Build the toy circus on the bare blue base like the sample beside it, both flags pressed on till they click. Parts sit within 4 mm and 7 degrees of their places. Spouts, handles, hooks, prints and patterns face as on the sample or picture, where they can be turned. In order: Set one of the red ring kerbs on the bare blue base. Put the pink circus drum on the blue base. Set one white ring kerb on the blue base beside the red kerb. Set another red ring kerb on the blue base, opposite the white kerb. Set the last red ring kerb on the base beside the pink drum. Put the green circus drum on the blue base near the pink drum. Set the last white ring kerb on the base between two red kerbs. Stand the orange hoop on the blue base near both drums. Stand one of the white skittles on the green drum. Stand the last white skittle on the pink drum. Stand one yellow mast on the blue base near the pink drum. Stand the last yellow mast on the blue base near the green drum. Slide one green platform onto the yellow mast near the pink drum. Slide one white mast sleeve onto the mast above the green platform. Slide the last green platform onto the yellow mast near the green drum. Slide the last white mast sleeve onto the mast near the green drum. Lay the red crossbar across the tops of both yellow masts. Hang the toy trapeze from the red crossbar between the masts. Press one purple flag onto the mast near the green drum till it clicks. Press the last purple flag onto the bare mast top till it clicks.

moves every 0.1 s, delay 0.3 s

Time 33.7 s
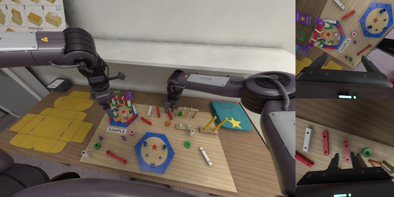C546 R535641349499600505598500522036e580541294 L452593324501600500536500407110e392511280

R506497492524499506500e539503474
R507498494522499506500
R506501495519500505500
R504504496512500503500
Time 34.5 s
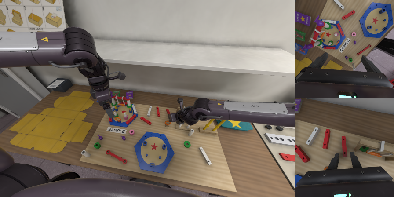C546 R538641343487582555597500522036e607545277 L451593325500600500536500407110e392511281

hold
R499506503
R498512508500500500464
R497514509
R498511508e491504508
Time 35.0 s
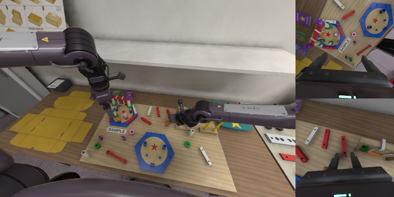C546 R539642343487582556597500522036e607546278 L452593325501600500536500407110e392511281

R499506504
hold
hold
hold
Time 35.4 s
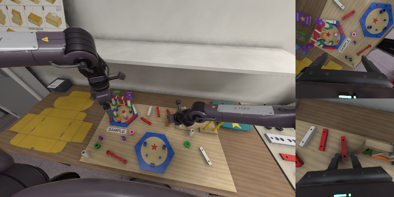C546 R537648347487582556597500522026e604548280 L452593325500600500536500407110e392511281

hold
hold
hold
R500491499
R500481498500499500500
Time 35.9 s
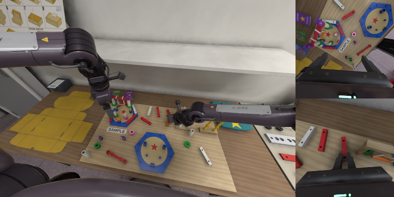C546 R538648347487582556597500522015e604548281 L452593325501600500536500407110e392511281

R497470495500496500500
R493463490500491500500e509481489
R489467484500484500500e511482486
R485477479500478501500e511487485
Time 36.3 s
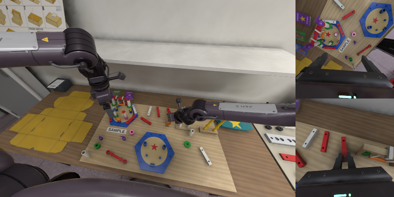C546 R537641346486582555597500525015e606545278 L452593324501600500536500407110e392511281

R483489476500475501500
R482496474500474500500
R482500473500473500500
R482502473500473500500
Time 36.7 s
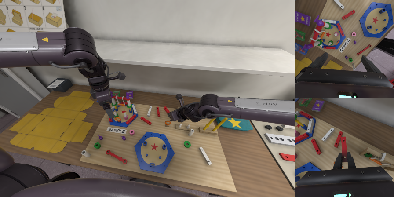C546 R531630338469582548585500553015e611538272 L452593325501600500536500407110e392511281

R482503473500474500500e503508498
R483503473500474500500
R485505474500475500500
R486509475500477500500
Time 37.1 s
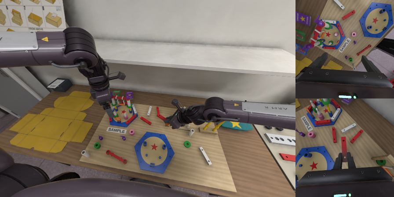C546 R523631326453582532556500583015e613540269 L452593325501600500536500407110e392511281

R487515479500480500500
R490520483500484500500
R495519489500491500500
R499515495500497500500e494506507
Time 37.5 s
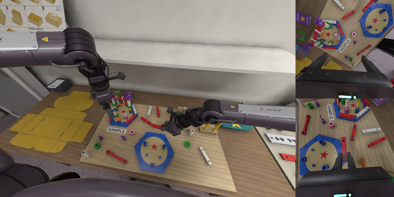C546 R516635316444582514524500597015e612542272 L452593325501600500536500407110e392511281

R500508498e496501505
hold
R500499499500500500500
hold
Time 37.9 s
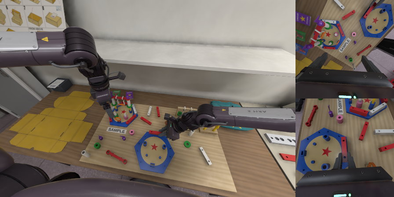C546 R515642313443582509515500599015e609544275 L452593325500600500536500407110e392511281

hold
R501501500
R500503500
R500504499500499500500
R500504499
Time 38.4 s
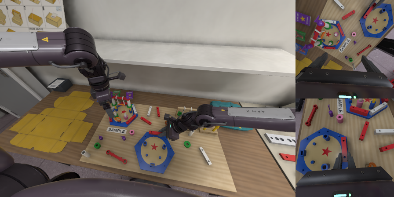C546 R515642313444582508515500599015e609544275 L452593325501600500536500407110e392511281

R500504498
R500504498e503508499
R501505499e502511499
R501506499500500500500e502511499
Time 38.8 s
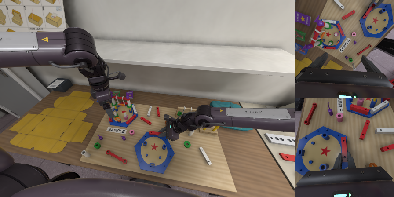C546 R515644313443582508514500599015e609546276 L452593325501600500536500407110e392511281

R501506499e500508500
R501505499e499503502
hold
R501500499
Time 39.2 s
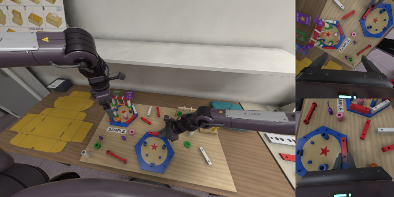C546 R514646314443582508514500599015e610549275 L452593325501600500536500407110e392511281

hold
hold
hold
R501500499500500500513
hold
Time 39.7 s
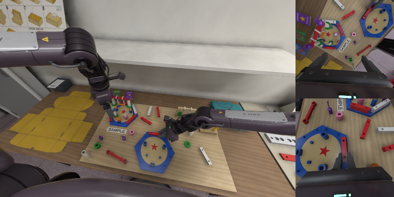C546 R515646314443582508514500599015e610549275 L452593325501600500536500407110e392511281

hold
hold
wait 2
R502496498 L502503498500500500460
R506491498 L505510497500500500460
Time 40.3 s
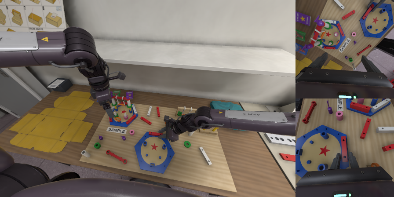C546 R515646313443582508514500599028e610549275 L452593325501600500536500407110e392511281

R512487497500502499500 L511522495500500500460
R518487495500506497500 L517535492
R526490491499511494508 L520543491
R534494487497518491500 L522547491501500500460
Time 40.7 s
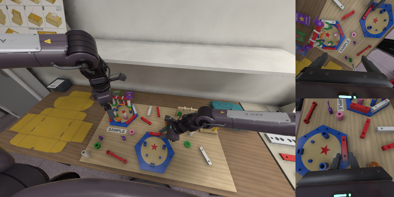C546 R517644313443582508515500599028e612547272 L453597324501600500536500407110e393512284

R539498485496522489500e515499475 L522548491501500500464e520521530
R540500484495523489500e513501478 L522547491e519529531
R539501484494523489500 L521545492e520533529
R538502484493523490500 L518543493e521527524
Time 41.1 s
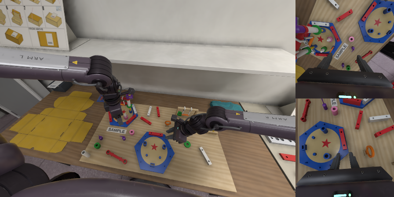C546 R529640309455588517536500593035e619545261 L462616321500600500536500407064e400519295

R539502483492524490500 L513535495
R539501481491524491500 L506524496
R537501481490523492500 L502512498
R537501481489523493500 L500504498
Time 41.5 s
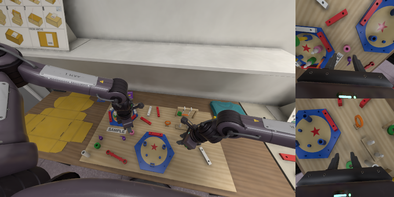C546 R547641302476595520566500575036e623545253 L471637318500600500536500407050e409530306

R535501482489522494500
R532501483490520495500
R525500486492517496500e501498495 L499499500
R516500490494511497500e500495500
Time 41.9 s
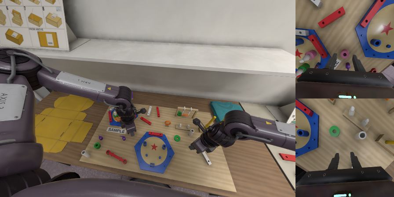C546 R564642294493599511589501547036e625545247 L472642317500600500536500407050e410533307

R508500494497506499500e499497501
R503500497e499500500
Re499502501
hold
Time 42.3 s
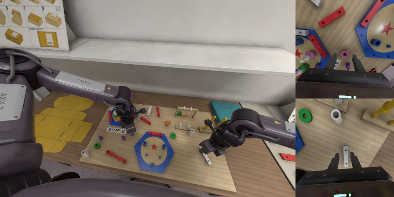C546 R574642289499600501597500526036e626544245 L472642317500600500536500407050e410533307

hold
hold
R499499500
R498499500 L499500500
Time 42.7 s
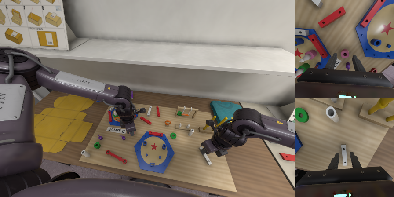C546 R574642289499600500597501525036e626544244 L472641317500600500536500407050e409532307

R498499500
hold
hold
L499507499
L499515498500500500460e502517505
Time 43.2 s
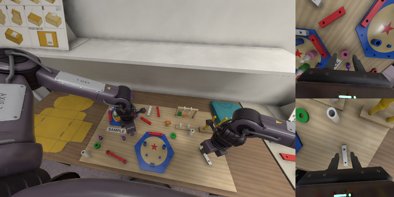C546 R574642289499600501597501525036e626544245 L472641317500600500536500407050e409532307

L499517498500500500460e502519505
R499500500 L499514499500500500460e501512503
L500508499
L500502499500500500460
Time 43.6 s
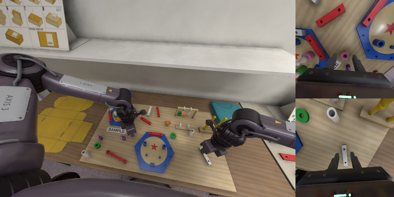C546 R574642289499600501597501525036e626544245 L472647317500600500536500407050e410538308

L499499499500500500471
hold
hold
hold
